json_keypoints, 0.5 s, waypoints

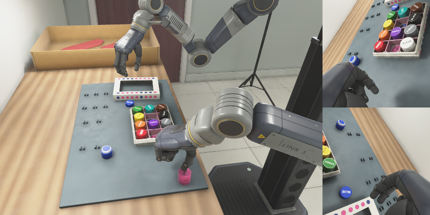R 556 -154 115, 0 0 -100, 82 58 0, 39, tips 15 20 124, 24 74 125, 6 74 125, -10 41 66, -21 39 60. L 477 241 59, 0 0 -100, -71 71 0, 24, tips 15 -20 124, 15 -73 125, 7 -44 74, -9 -40 64, -21 -38 58. Base. Camera 591 648 513, -15 -80 -57, -99 17 3
{"right": {"points": [556.1, -154.4, 234.6, 531.5, -171.0, 114.7, 579.8, -136.9, 114.6], "thumb": [14.5, 19.9, 124.3], "index": [23.8, 74.0, 125.4], "middle": [6.0, 74.1, 125.2], "ring": [-9.7, 40.7, 66.2], "little": [-21.1, 38.9, 59.6]}, "left": {"points": [476.8, 241.6, 179.2, 461.4, 256.6, 59.1, 492.4, 225.7, 59.2], "thumb": [14.9, -19.9, 124.2], "index": [14.9, -73.5, 125.2], "middle": [6.6, -43.8, 73.8], "ring": [-9.4, -40.1, 64.2], "little": [-21.3, -38.2, 58.1]}, "base": [0.0, 0.0, 0.000]}

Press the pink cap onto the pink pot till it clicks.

{"right": {"points": [554.8, -154.6, 235.4, 530.5, -171.1, 115.4, 578.5, -137.2, 115.4], "thumb": [14.7, 20.2, 124.3], "index": [23.6, 73.3, 125.4], "middle": [6.0, 73.3, 125.2], "little": [-20.9, 38.8, 59.7]}, "left": {"points": [474.0, 243.4, 160.6, 459.0, 258.4, 40.5, 490.1, 227.5, 40.7], "thumb": [15.0, -20.2, 124.2], "index": [14.8, -72.9, 125.3], "middle": [6.5, -43.5, 73.3], "ring": [-9.4, -40.1, 65.5], "little": [-21.3, -38.8, 59.0]}, "base": [-0.2, -0.1, 0.000]}
